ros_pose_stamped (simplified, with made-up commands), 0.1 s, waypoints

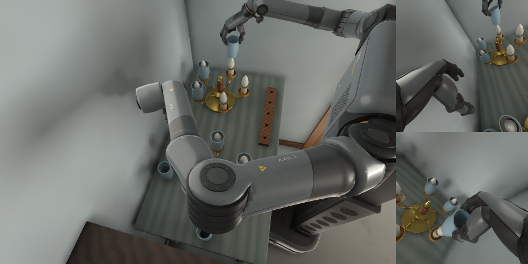R 580 -365 313, 0 -1 -100, 92 39 -1, 45, tips 17 14 124, 26 76 125, 6 76 124, -14 42 57. L 631 136 363, 0 0 -100, -62 78 0, 76, tips 16 0 124, 28 -93 125, 6 -93 125, -13 -40 67. Base. Camera 252 499 1018, 30 -42 -86, -89 -46 -8
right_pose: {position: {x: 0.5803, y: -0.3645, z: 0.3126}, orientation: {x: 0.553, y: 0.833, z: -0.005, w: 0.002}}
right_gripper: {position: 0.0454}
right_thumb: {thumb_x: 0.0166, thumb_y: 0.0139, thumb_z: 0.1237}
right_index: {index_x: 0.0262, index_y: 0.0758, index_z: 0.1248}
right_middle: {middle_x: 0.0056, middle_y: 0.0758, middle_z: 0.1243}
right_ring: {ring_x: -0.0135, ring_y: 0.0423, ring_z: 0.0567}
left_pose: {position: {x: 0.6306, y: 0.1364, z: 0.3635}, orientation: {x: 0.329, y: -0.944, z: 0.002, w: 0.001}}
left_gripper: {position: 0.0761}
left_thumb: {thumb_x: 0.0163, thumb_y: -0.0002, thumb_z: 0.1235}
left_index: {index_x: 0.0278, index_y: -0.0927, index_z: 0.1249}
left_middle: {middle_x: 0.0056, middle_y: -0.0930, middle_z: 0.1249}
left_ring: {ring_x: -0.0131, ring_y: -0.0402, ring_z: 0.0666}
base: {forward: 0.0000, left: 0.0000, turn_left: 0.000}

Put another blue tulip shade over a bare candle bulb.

right_pose: {position: {x: 0.5809, y: -0.3648, z: 0.3032}, orientation: {x: 0.549, y: 0.836, z: -0.006, w: 0.003}}
right_gripper: {position: 0.0311}
right_thumb: {thumb_x: 0.0179, thumb_y: 0.0299, thumb_z: 0.1217}
right_index: {index_x: 0.0253, index_y: 0.0667, index_z: 0.1235}
right_middle: {middle_x: 0.0056, middle_y: 0.0676, middle_z: 0.1223}
right_ring: {ring_x: -0.0132, ring_y: 0.0410, ring_z: 0.0581}
left_pose: {position: {x: 0.6302, y: 0.1359, z: 0.3641}, orientation: {x: 0.335, y: -0.942, z: 0.004, w: -0.001}}
left_gripper: {position: 0.0759}
left_thumb: {thumb_x: 0.0165, thumb_y: -0.0003, thumb_z: 0.1235}
left_index: {index_x: 0.0278, index_y: -0.0924, index_z: 0.1248}
left_middle: {middle_x: 0.0056, middle_y: -0.0925, middle_z: 0.1249}
left_ring: {ring_x: -0.0133, ring_y: -0.0399, ring_z: 0.0662}
